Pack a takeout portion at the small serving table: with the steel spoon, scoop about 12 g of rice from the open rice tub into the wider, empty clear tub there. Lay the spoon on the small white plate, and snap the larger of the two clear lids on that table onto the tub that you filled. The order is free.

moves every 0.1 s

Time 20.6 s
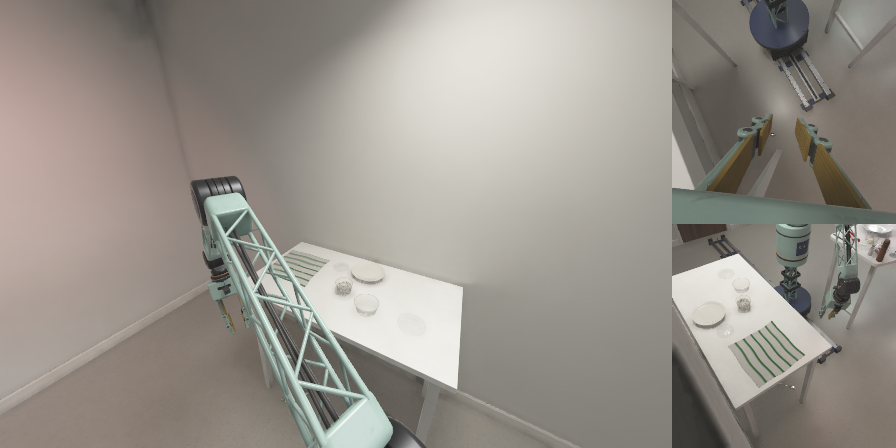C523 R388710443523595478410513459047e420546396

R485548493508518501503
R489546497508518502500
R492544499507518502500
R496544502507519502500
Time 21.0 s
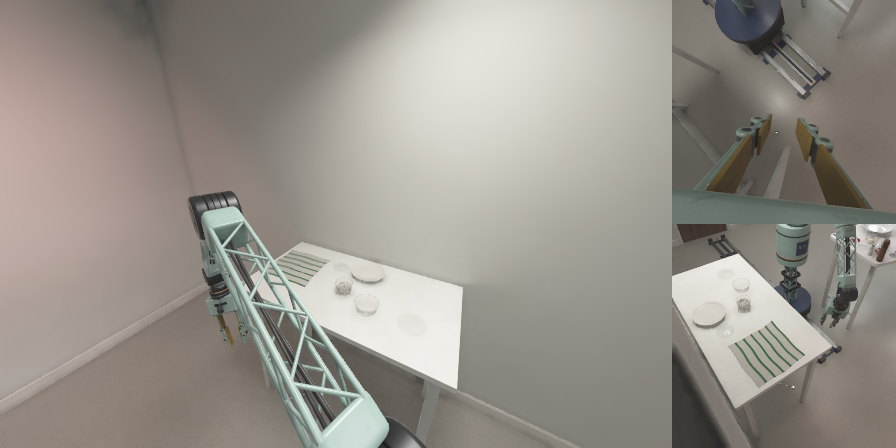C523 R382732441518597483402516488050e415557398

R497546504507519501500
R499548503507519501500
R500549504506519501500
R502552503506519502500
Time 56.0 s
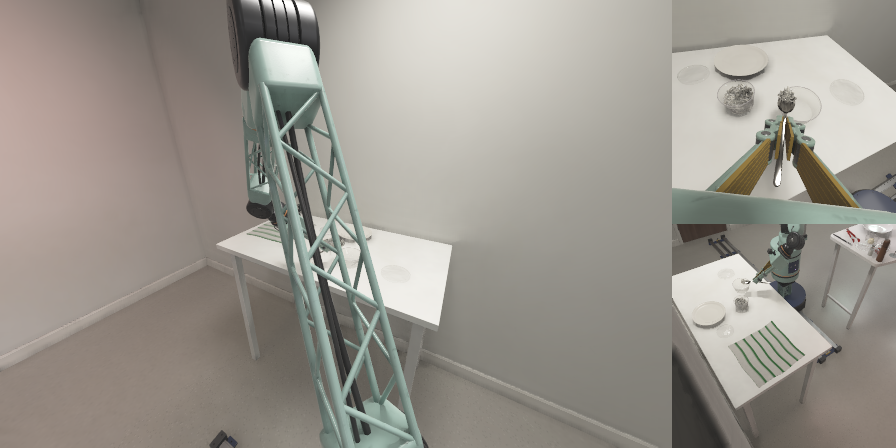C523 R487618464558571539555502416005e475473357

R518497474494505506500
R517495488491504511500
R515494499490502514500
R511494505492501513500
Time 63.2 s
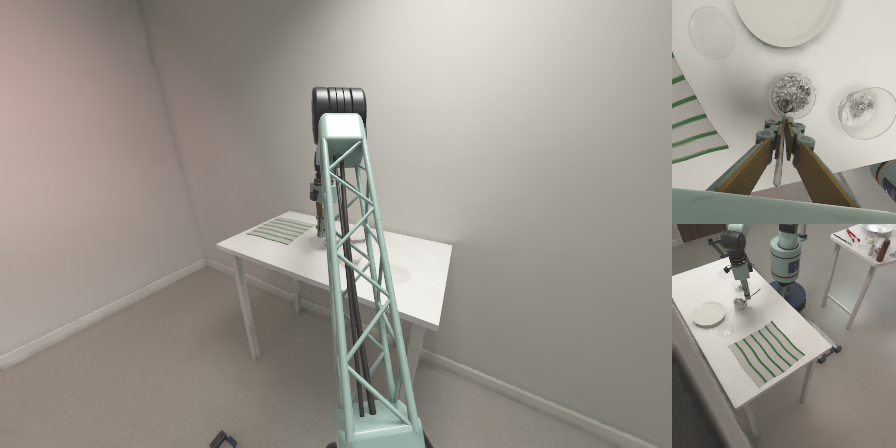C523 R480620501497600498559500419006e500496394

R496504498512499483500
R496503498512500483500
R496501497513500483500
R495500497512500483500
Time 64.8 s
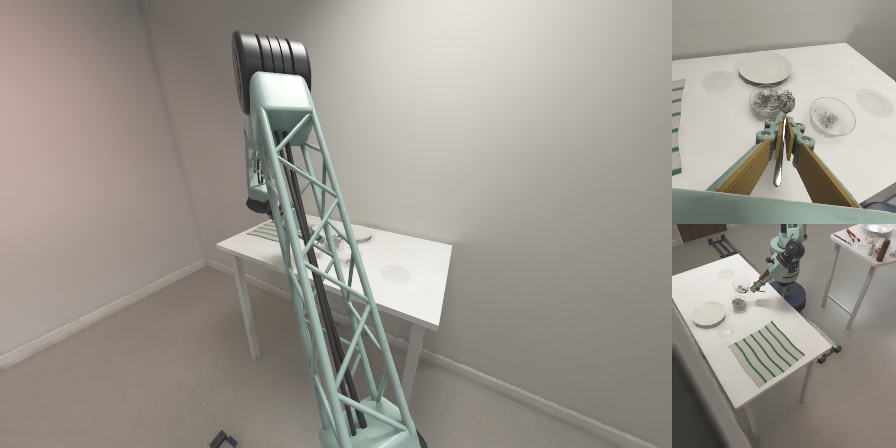C523 R481618481558570542558502418005e470481368

R517499456497505501500
R517499457497505501500
R517498459497505501500
R516497467496505504500
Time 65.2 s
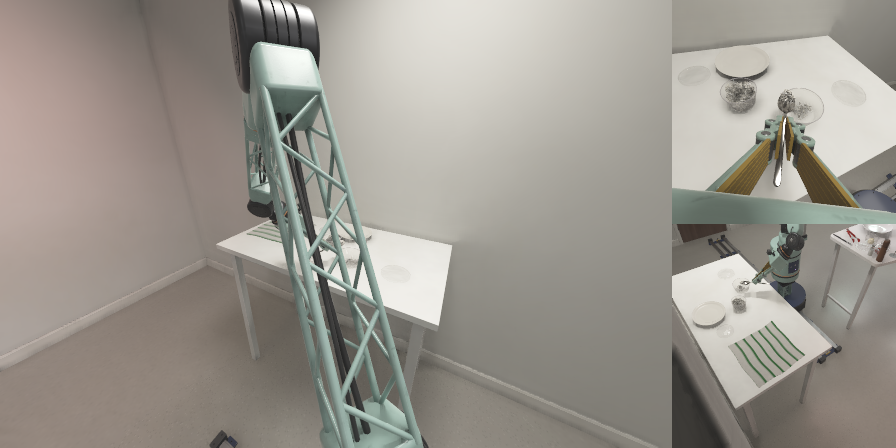C523 R488618464558571539554502416005e475474359

R515497477494504507500
R515496490491503511500
R514494501490502513500
R510494505492501512500
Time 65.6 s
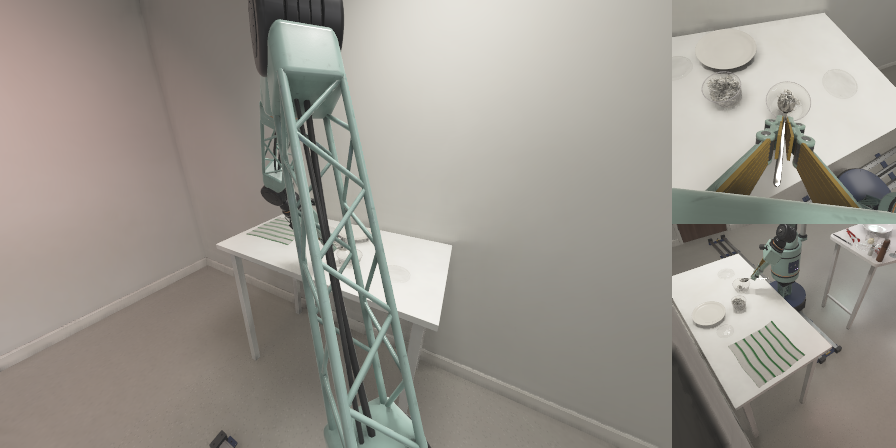C523 R493616460550581530551500414005e484469354

R506495505495500509500
R503497503499500505500
hold
R500500501500500500500
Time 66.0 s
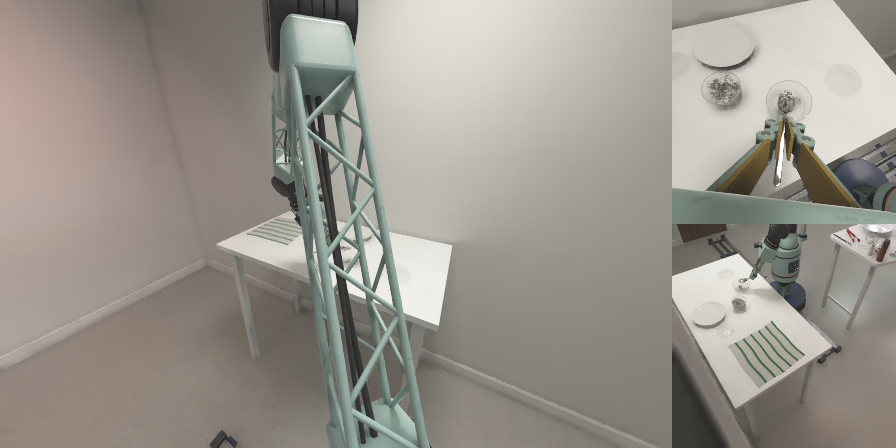C523 R495615461543587526551501414005e489468353

hold
hold
hold
R500499500499500503500
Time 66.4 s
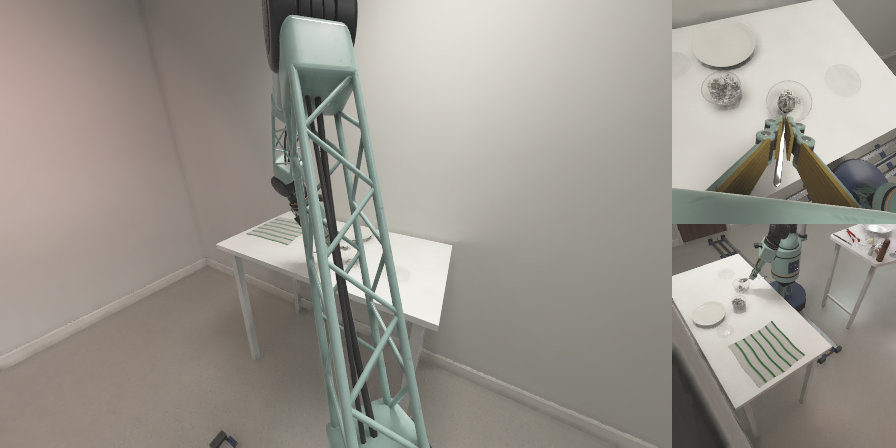C523 R495615461543587525551500414005e489468353

R501498500496500506500
R504497501493500511500
R505496503491500515500
R507495504491500517500
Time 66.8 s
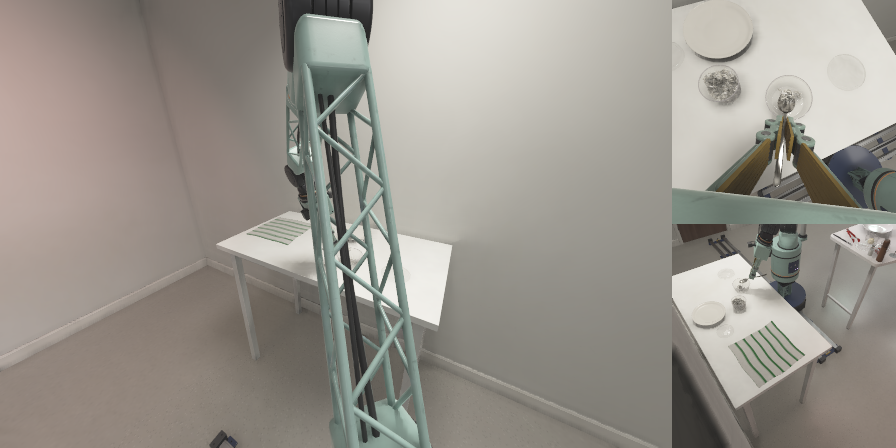C523 R496614462529594517551499414005e494467354

R507495505491500518500
R508495505490500518500
R509495505490500518500
R510495506490500518500
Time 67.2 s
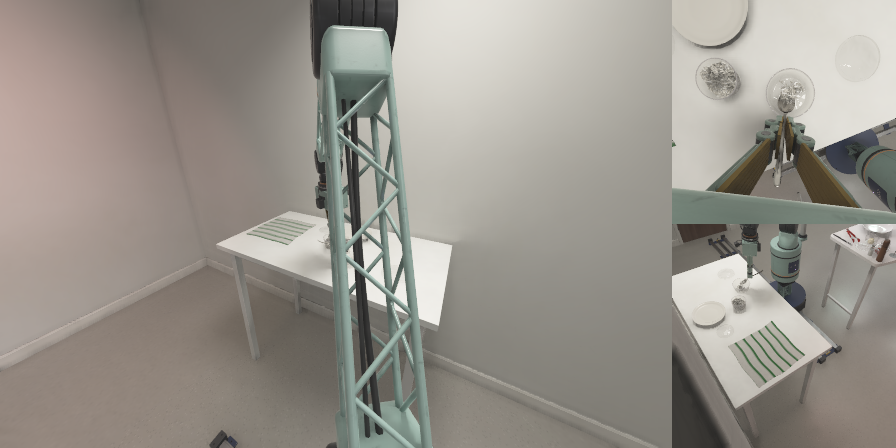C523 R499612464506600503551500414005e504469358

R510495506490500518500
R511495507490500518500
R511496507490501518500
R512496508490501518500
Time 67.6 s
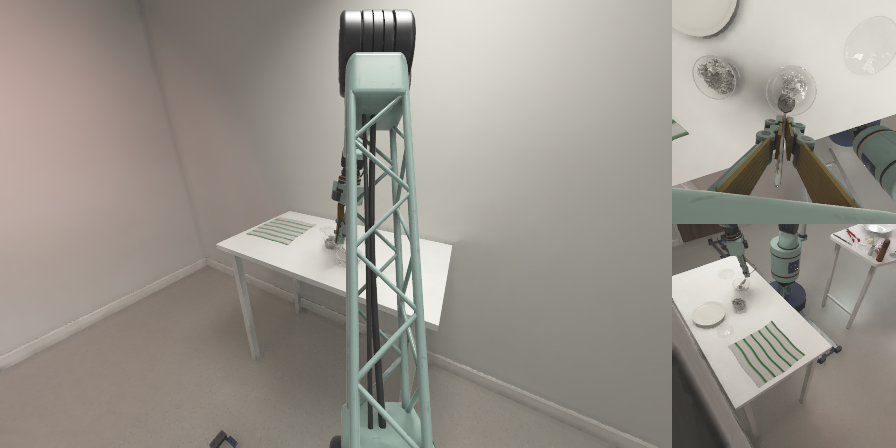C523 R503610466482598490550500414005e515474368

R512497507489500518500
R513498507489500518500
R514499508490500518500
R514499508490500518500
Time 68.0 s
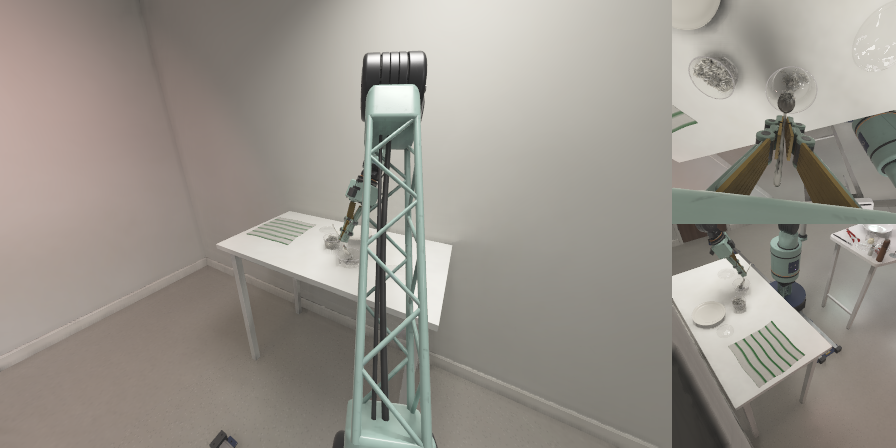C523 R508609469463590478551500414005e526484381

R514500508490500519500
R514502508489500519500
R514502508489500519500
R513504508489501519500
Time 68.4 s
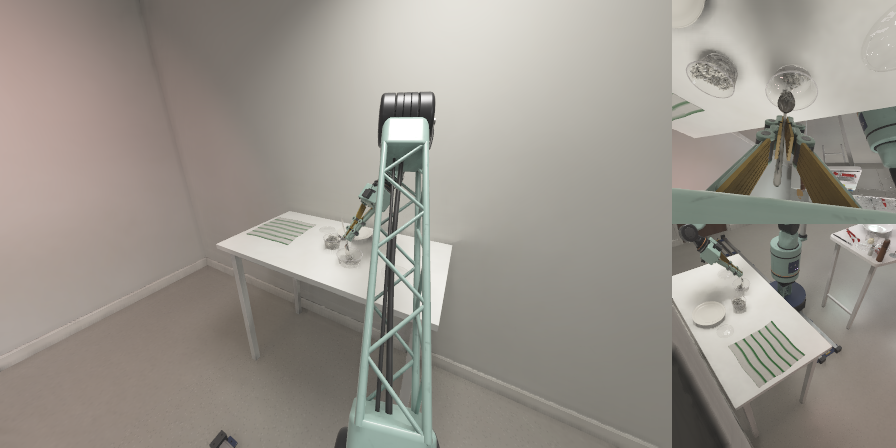C523 R514609473441573465551500414005e539498395

R513504508489501518500
R512503507491500517500
R509498504493500513500
R501489500497500505500
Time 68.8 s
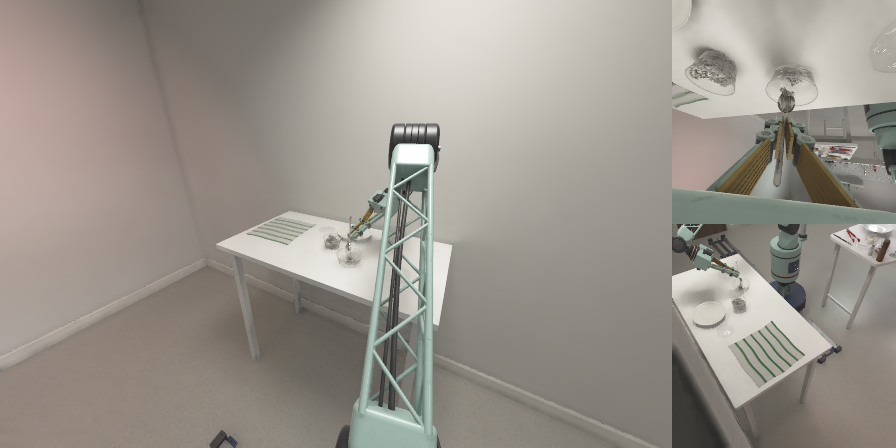C523 R518609475429556458551500414005e549514406

R494480497502500497500
R488475497506500490500
R484475502508499487500
R477482515507498488500
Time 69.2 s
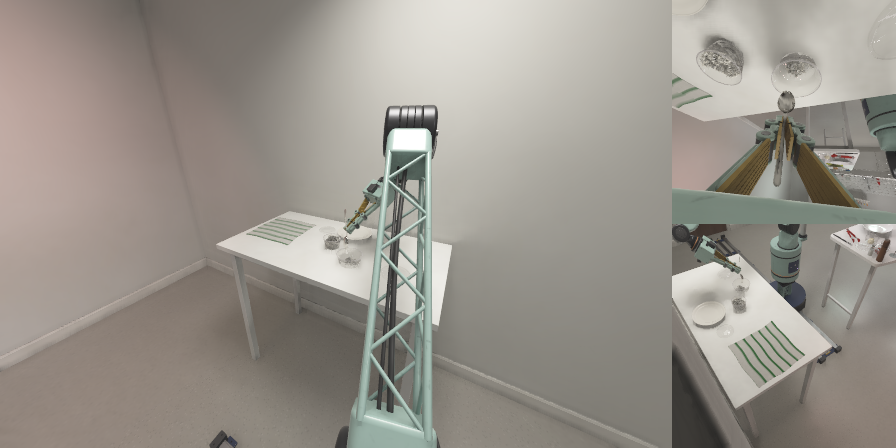C523 R513600475436567462551501414005e543504400

R472490530505496491500
R468498541503495495500
R466501544502496497500
R465501545502497498500
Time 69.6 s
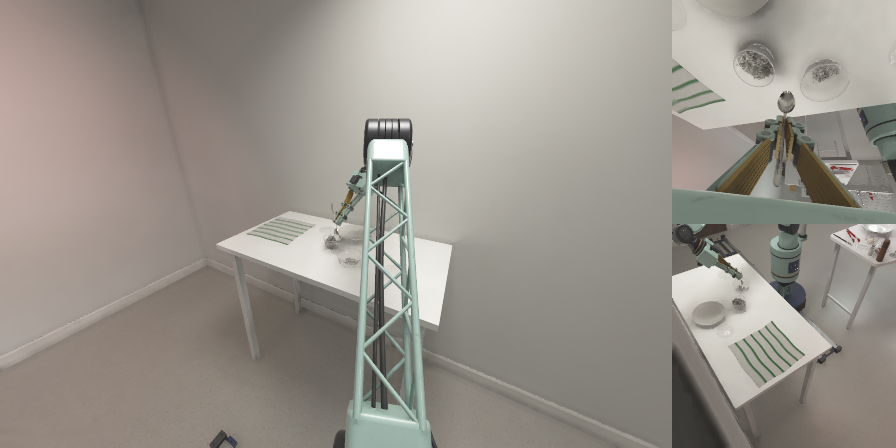C523 R500598491446575461557498418005e532511407

R468501542503497499500
R475502533502498500500
R484502521501499501500
R492501511
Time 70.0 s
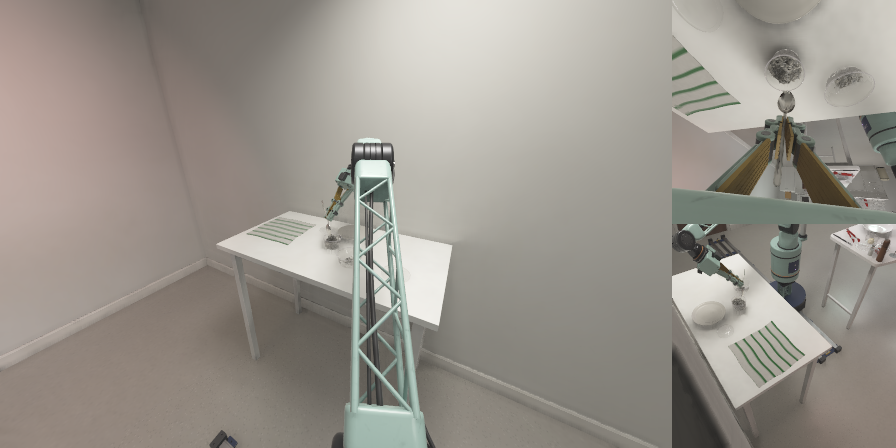C523 R490598503450577461561499421005e524526418

R497501505501501502500
hold
hold
hold
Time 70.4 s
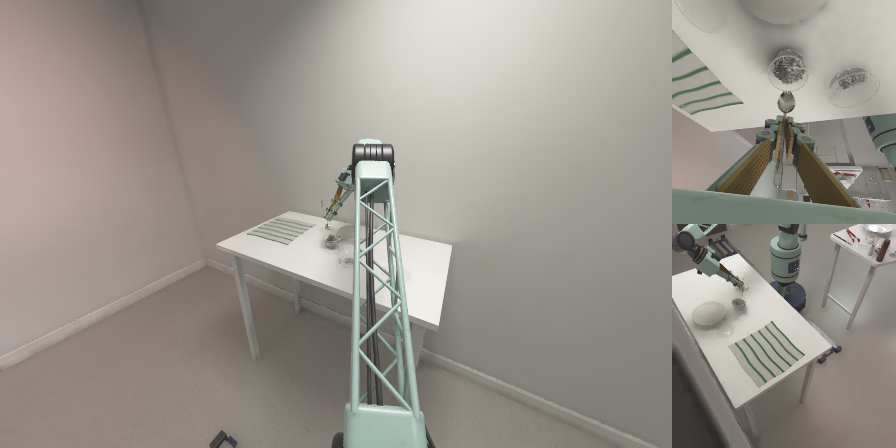C523 R490598504448577462560500420005e525526419

hold
hold
hold
R499500501
hold
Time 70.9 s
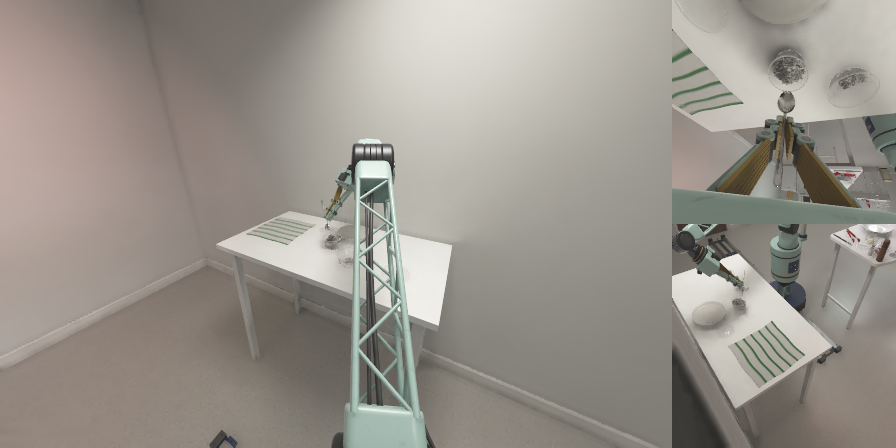C523 R490598504449577462560500420005e525526419

hold
hold
R501508502499500501500
R502516503499500502500
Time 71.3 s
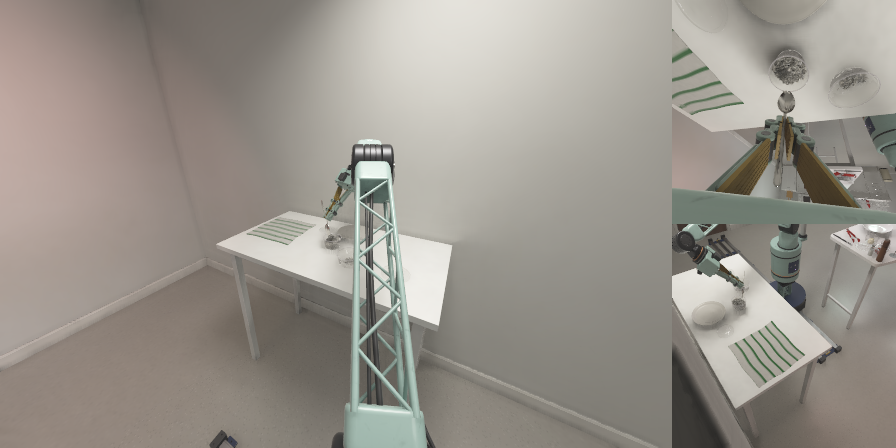C523 R490598504449577462560500420005e525527420

R501524504497500504500
R500525502497500505500
R498522499497500505500
R495516496497500504500
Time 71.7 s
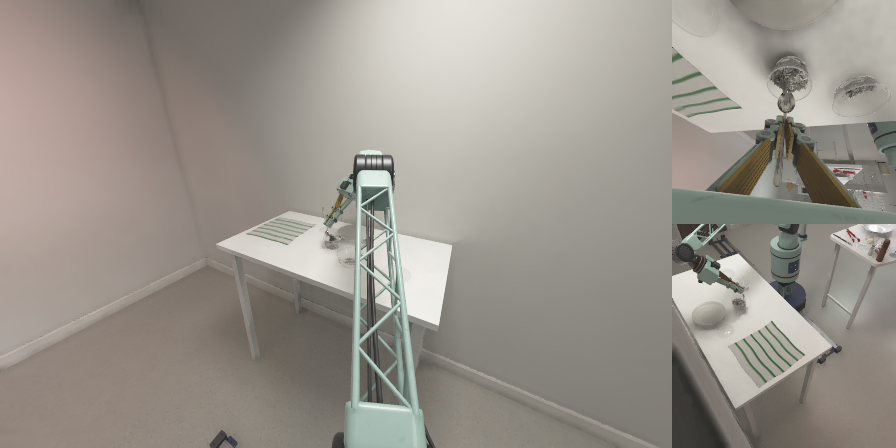C523 R490609505444572458560500420005e527535423

R495511496
R496511497501500498500
R496509497505500494500
R494507496509500489500
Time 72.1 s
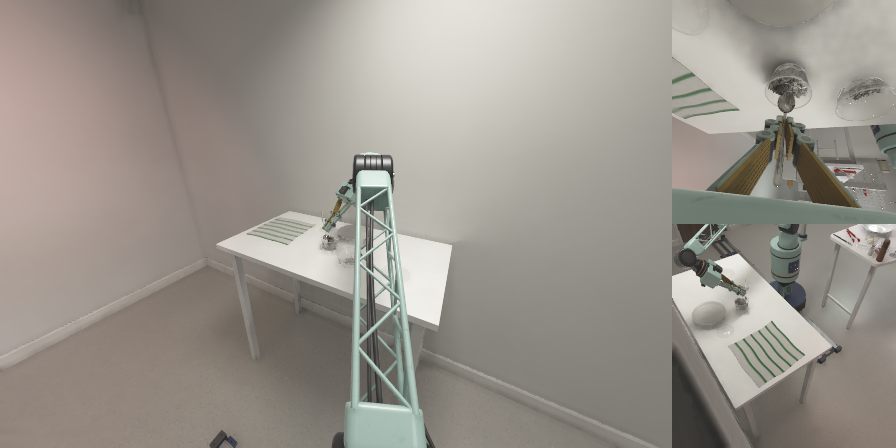C523 R488613504444572458560500420005e525533423

R492504494512500484500
R491503493513500482500
R492503494514500481500
R493503495514500481500
